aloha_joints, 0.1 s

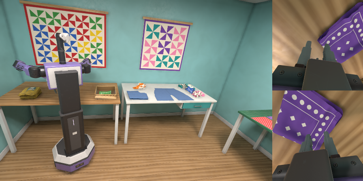R joints 97 24 56 97 76 66 121, 471 -75 85, 0 4 -100, 94 35 2, 32. L joints 98 30 51 118 57 54 -81, 386 60 72, 10 -18 -98, 32 -93 20, 33. Torso joints 833. Base. Camera -1508 218 881, 72 -57 -39, -59 -80 9
[1.707, 0.530, 0.896, 2.064, 0.990, 0.936, -1.417, 0.35, 1.696, 0.419, 0.979, 1.693, 1.328, 1.155, 2.114, 0.34, 0.833, 0.000, 0.000, 0.000]

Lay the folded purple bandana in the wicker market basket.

[1.701, 0.485, 0.907, 2.036, 1.008, 0.967, -1.405, 0.37, 1.748, 0.536, 0.914, 1.951, 1.178, 1.102, 2.306, 0.35, 0.833, 0.000, 0.000, 0.000]
